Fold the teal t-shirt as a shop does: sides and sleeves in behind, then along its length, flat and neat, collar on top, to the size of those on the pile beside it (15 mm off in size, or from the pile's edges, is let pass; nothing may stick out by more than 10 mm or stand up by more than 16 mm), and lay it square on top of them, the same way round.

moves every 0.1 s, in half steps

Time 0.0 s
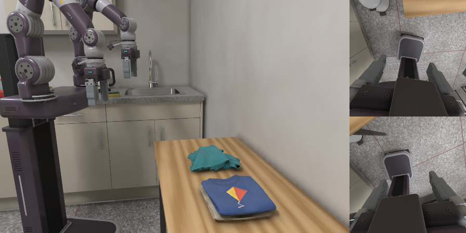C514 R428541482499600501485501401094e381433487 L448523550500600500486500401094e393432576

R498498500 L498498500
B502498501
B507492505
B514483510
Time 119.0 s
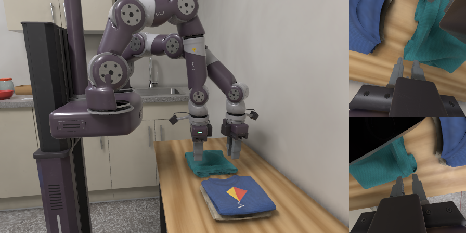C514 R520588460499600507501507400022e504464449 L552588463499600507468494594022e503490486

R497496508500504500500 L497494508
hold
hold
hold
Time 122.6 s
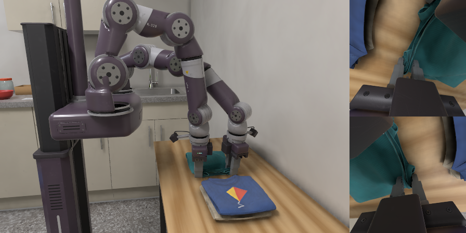C514 R521604459500598518496518402021e501481443 L552604464495599515463484591020e507506482

R496502500498500500493 L498504500498500498493
hold
R498504498498500500494 L498504500500500500495
hold
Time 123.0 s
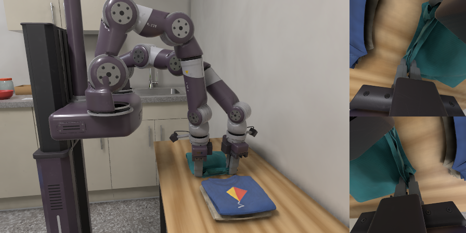C514 R521603459500598517496517402010e501481443 L552604464495599515463484592010e507505482

R496502498500500500497 L500504500500500500497
hold
R496504500500500502497 L498504500498500500497
R496504500498500502500
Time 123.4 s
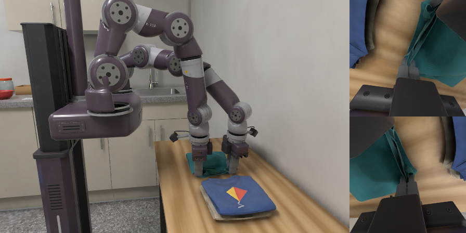C514 R521603459500598518496518402006e501480443 L552604464495599515463484592005e507506482

hold
L498504502
R496504500
R496504500500500500504 L498504502500500498504
hold
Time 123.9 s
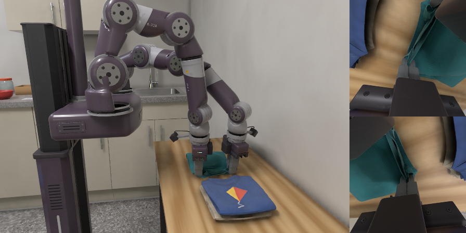C514 R521603459500598518497518402006e501480443 L552604464495599515463484592005e507505482

R496504502 L497502504500500500500
hold
R494502503
R494502503 L498502504
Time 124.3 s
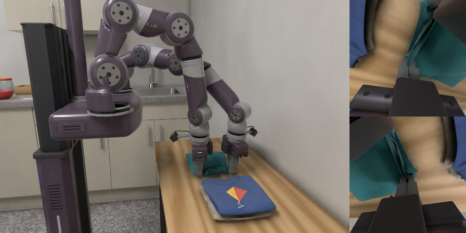C514 R521603460500598518497518402005e501480443 L552604464495599515463484592005e507505482

hold
hold
hold
R494498503498500502490 L497498504500500500490
R494494503 L497492504
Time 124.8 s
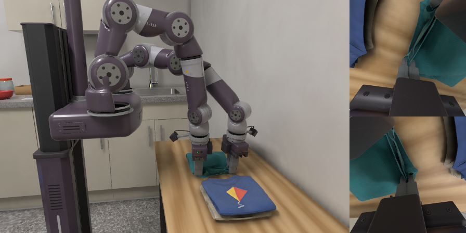C514 R521603460500598518497518402005e501480444 L552604464495599515463484592005e507505483

R496486502 L498484504
R496478502 L498476504
R497474504 L498472504
R497472504 L497470504
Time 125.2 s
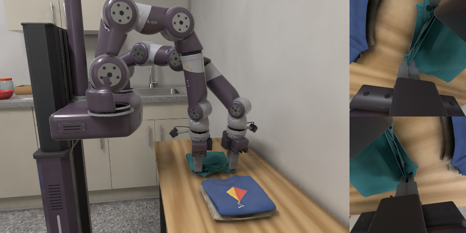C514 R520599460500599517497517402005e501476444 L552600465495599515463484592005e506500483

R497474504 L498470504
R498474504 L498472504
R498480502 L498478502
R498486502 L498484502
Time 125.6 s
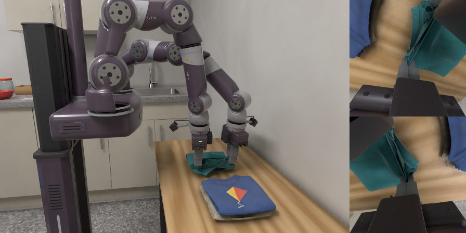C514 R520594461499599517496517402005e500471444 L552594465495599515463484592005e506496484

hold
R498496502
hold
hold
hold
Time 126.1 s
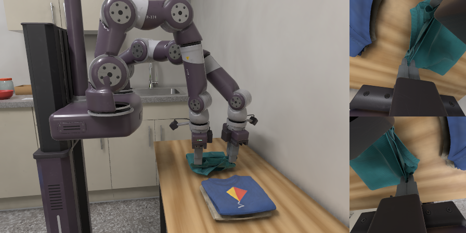C514 R520593461499599517497517402005e500470444 L552593465495599515463484592005e506495484

R496492502 L498490502
R497484504 L499480506
R497472508 L499470510
R495466513 L497462512
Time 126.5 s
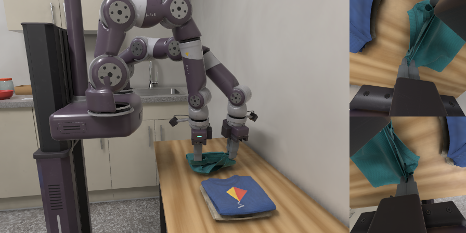C514 R520589462499599517496517402005e499468445 L552589467495599515463485592005e505492485

R496462517 L498460516
R496462519 L496460519
R494464521502500500500 L496462521
R495466523 L497464523
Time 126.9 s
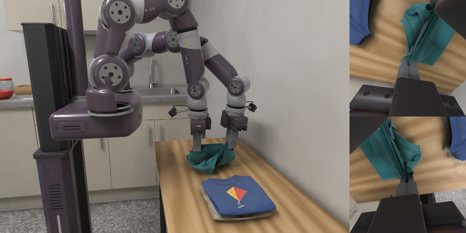C514 R519581466500598518496518402005e497461446 L551581470495599515463485592005e504485487

R494472521 L496472521
R496480517 L496480517
L497488508
hold
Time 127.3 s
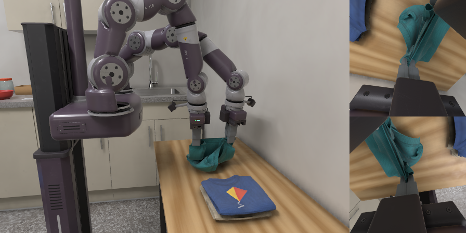C514 R519578468499598518497518402005e496457448 L551578473495599515463484592005e503481489

R498498500 L498498500
hold
hold
hold
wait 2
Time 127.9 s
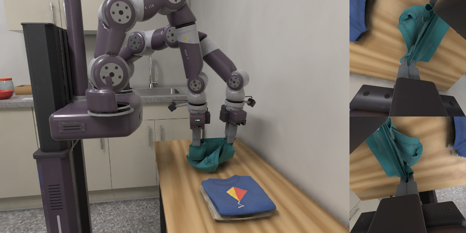C514 R519578468500598518497518402005e496457448 L551578473495599515463484592005e503481489

R498494504498500500500 L498492502498500498500
R497486506494500499500 L499486506496500497500
R497476508492500499500 L497476508491498495500
R497468510490500499500e490476513 L497468510487496494500
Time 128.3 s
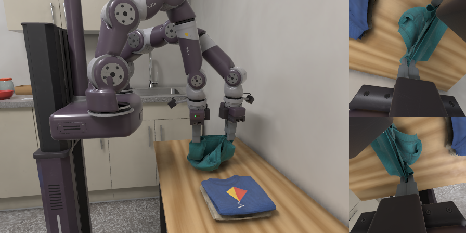C514 R519575469500599513497513401005e495454449 L551575474498599510462490592005e502477491

R497462508488498501500e481474510 L497460508485496494500
R498458504486498500500e481474510 L498458504483496492500e492474513
R500458502484500500500e489484505 L500456500483496492500e481462526
R500460500484500500500e478482505 L500456500483496492500
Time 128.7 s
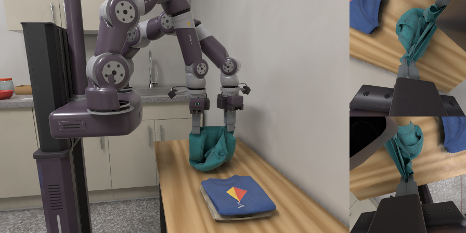C514 R519566470500600503498503400005e491449451 L551566475503600498459503591005e498469496

R502458496486500500500e476482501 L500456496483496492500
R499458492488498499500e479480496 L499458492483498494500e489484511
R500458486488498499500e490490497 L500458486485498496500e484474514
R502460480488500499500 L502458480487498495500
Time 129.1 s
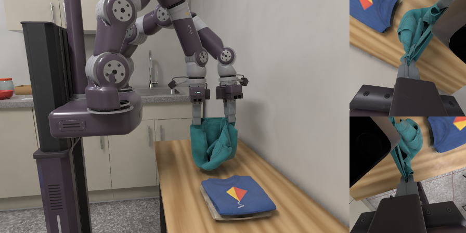C514 R519558468500600494499494400005e486444450 L551558472508599488457514589005e494462500

R503458473490500499500 L503458473487498494500
R502460468490498499500 L504458467485498494500
R504462465490498499500 L504460463487498495500
R504468465490500499500 L502464466490498497500
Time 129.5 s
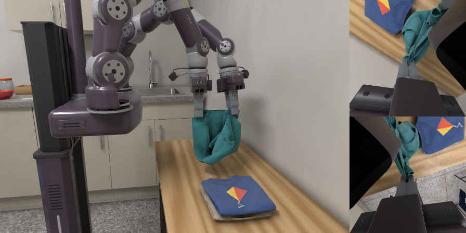C514 R520550461501599488500488401005e482440446 L552550465511597480457523587005e491458500

R503474471492500499500 L503474473492498497500
R502482480494500499500 L502482482492498497500
R499490490 L499490490496500498500
L498496496
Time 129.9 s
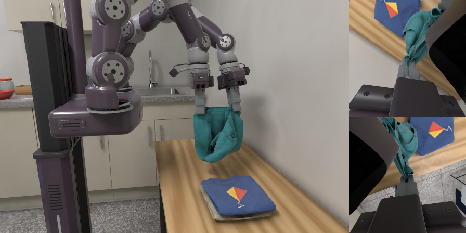C514 R521547457502599485499485401005e480438444 L553547462513596476457527586005e490457500

hold
hold
hold
hold
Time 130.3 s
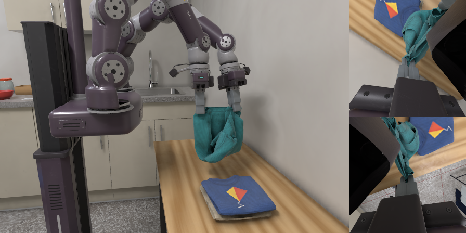C514 R521547457502599485499485401005e480438444 L553547462513596476457527586005e490457499

hold
hold
hold
hold
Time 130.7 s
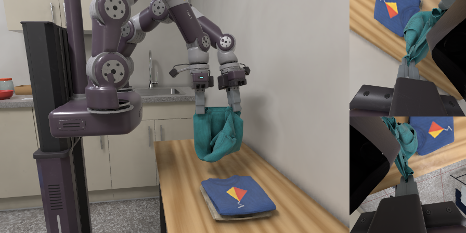C514 R521547457502599485499485401005e480438444 L553547462513596476457527586005e490457499

hold
B500498500
B500487500
B500472500
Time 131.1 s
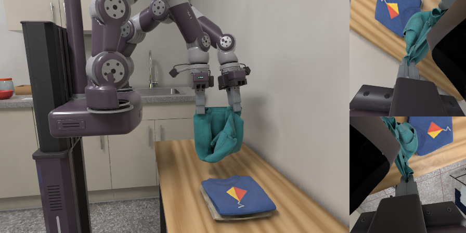C514 R521547455502599484499484401005e480438442 L553547460513596475457528586005e490457498

B500460501
B500457500
B500463500
B500479500
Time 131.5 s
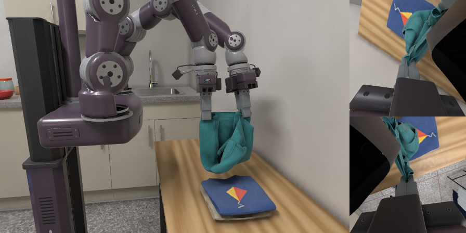C514 R524547436501599486499486401005e482438426 L556547441513596477457526586005e493457481

hold
L496494519496500498500
L497496510
hold
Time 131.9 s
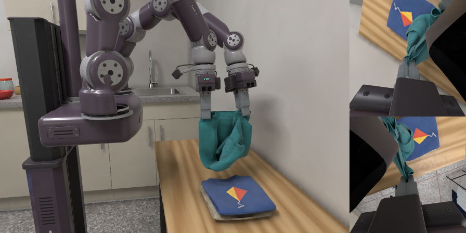C514 R524547439502599484500484401005e483439425 L556547444513596475457528586005e493457481

hold
hold
hold
hold
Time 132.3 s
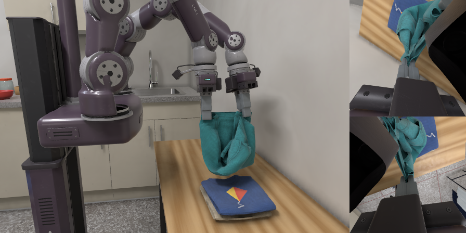C514 R524547437502599485499485401005e483438424 L556547442513596476457528586005e493457480

hold
hold
hold
hold
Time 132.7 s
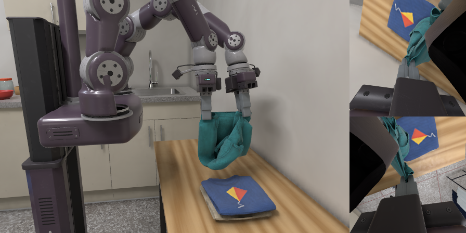C514 R524547438502599485499485401005e483438424 L556547443513596476457528586005e493457480

hold
hold
hold
hold
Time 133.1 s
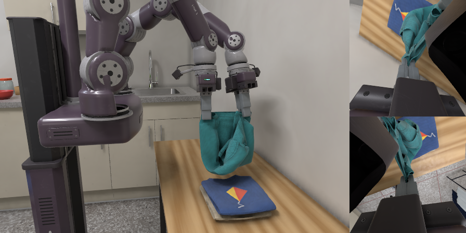C514 R524547438502599485499485401005e483438424 L556547443513596475457528586005e493457480

hold
hold
hold
hold
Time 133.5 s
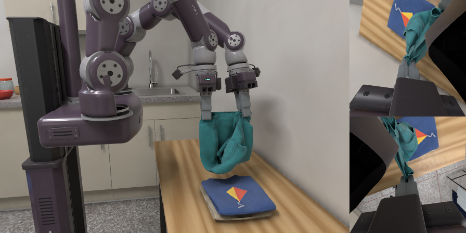C514 R524547438502599485499485401005e483438424 L556547443513596476457528586005e493457480

hold
hold
hold
hold
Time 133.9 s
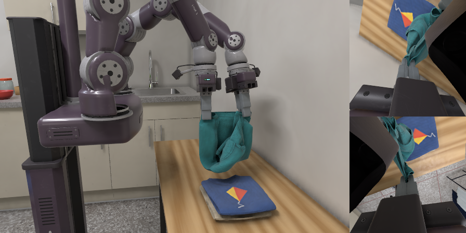C514 R524547438502599485499485401005e483438424 L556547443513596476457528586005e493457480

hold
hold
hold
hold
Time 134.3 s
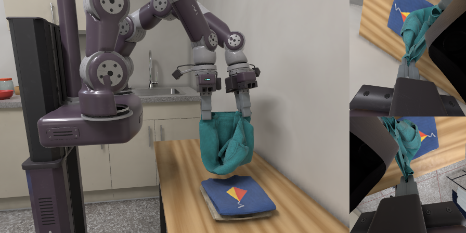C514 R524547438502599485499485401005e483438424 L556547443513596476457528586005e493457480

hold
hold
hold
hold
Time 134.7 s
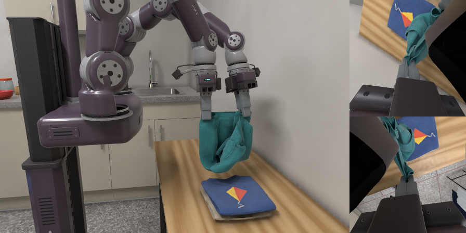C514 R524547438502599485499485401005e483438424 L556547443513596476457528586005e493457480

hold
hold
hold
hold
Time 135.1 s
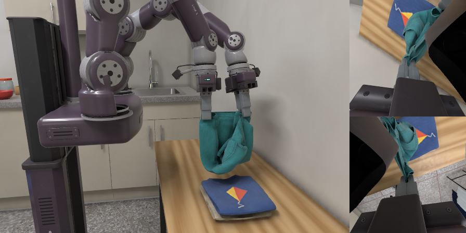C514 R524547438502599485499485401005e483438424 L556547443513596476457528586005e493457480

hold
hold
R498498498e493508495 L498498498
R499498492 L499498492498500498500
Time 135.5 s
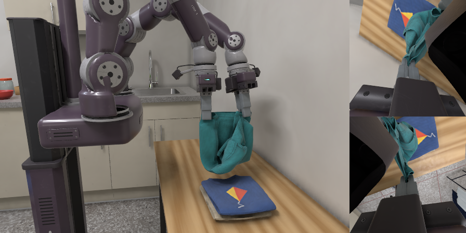C514 R524547437502599485499485401005e482439424 L556547442513596475457528586005e493457480

R500498482498500500500 L500498482
R500498470496498498500 L502496468494502497500
R503500457494498499500 L503500457492502497500
R504500449492498499500 L506500449489502495500
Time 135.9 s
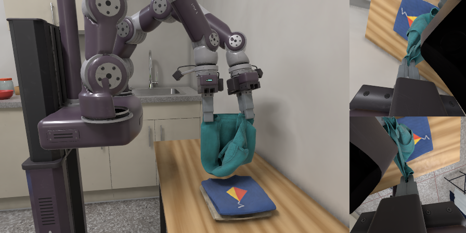C514 R525547430502598483501483402005e481439422 L557547435514595472458532585005e493459478

R505500445490498497500 L505500443489502493500
R505500443490498497500 L505500441489502493500
R503500441490498497500 L505500441489502495500
R503500441490498499500 L507500441489502495500
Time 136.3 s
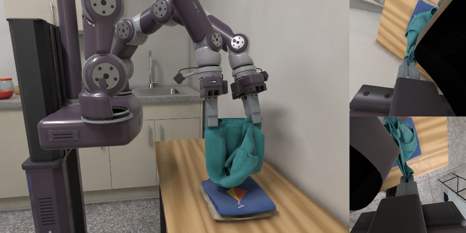C514 R526548418504597477502477403005e481439418 L559548422517592465461539583005e494463473

R505500443490498499500 L505502441487502494500
R507500443492498497500 L505502441489502495500
R507500441492500497500 L505500441491500495500
R505500439 L507500441491500495500
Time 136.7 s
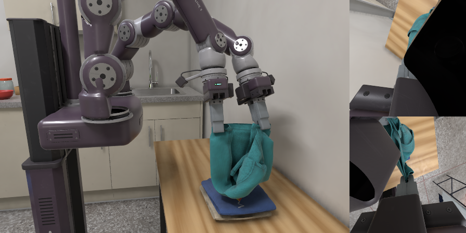C514 R528548405505596472502472404005e482439415 L560548410520589460463545581005e496467468

R505502439494500499500 L507500439
R507502439494500499500 L507502439494500497500
R507502439492500499500 L505500439492500497500
R507502441 L505502443491500495500
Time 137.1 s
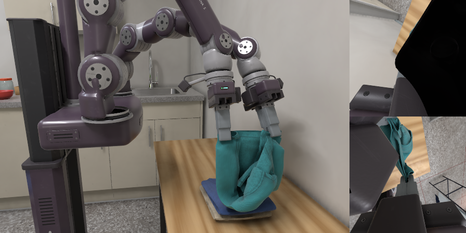C514 R530549392505595470502469405005e484440410 L562549397521587456464549579005e497474462

R505502445494500499500 L505504445491500495500
R504504449494500499500 L506504449
R504508453494500499500 L504508453494500497500
R503518461 L504518463
